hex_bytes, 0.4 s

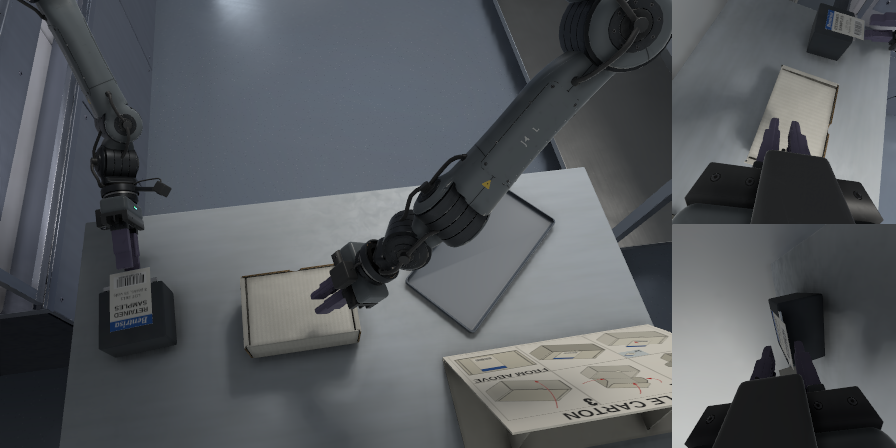R -395 856 347, 20 24 -95, -5 97 24, 30. L -19 786 250, -61 77 -20, -30 1 95, 16. Base. Camera 1792, 0 89 45, 100 0 0

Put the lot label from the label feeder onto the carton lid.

805802862800800800AEB7E87967A082C8167B3D4D800800800
